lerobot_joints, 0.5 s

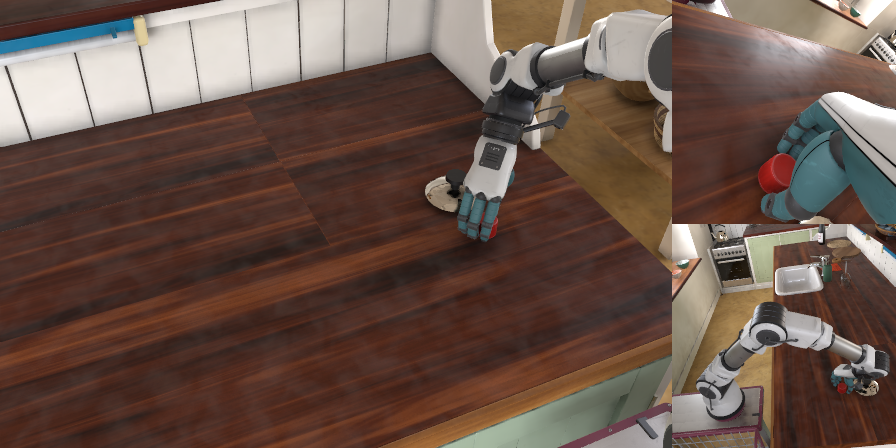R joints 110 38 15 91 16 80 -143, 249 -616 22, 0 0 -100, 76 65 0, 47, tips 15 16 125, 21 78 126, 4 78 126, -12 78 122. Camera 824 108 828, -29 -68 -67, -92 39 0
{"j1.pos": 109.6, "j2.pos": 37.9, "j3.pos": 15.1, "j4.pos": 91.4, "j5.pos": 15.8, "j6.pos": 79.9, "j7.pos": -143.1, "grip.pos": 49, "thumb_x.pos": 14.9, "thumb_y.pos": 15.8, "thumb_z.pos": 124.5, "index_x.pos": 20.8, "index_y.pos": 77.6, "index_z.pos": 125.7, "middle_x.pos": 4.0, "middle_y.pos": 77.6, "middle_z.pos": 125.5, "ring_x.pos": -12.3, "ring_y.pos": 78.0, "ring_z.pos": 121.6}

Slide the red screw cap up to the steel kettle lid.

{"j1.pos": 110.5, "j2.pos": 33.7, "j3.pos": 15.2, "j4.pos": 87.9, "j5.pos": 16.3, "j6.pos": 87.5, "j7.pos": -141.4, "grip.pos": 64, "thumb_x.pos": 14.8, "thumb_y.pos": 7.7, "thumb_z.pos": 124.6, "index_x.pos": 20.9, "index_y.pos": 85.8, "index_z.pos": 125.7, "middle_x.pos": 3.9, "middle_y.pos": 85.3, "middle_z.pos": 125.6, "ring_x.pos": -12.4, "ring_y.pos": 86.7, "ring_z.pos": 121.6}
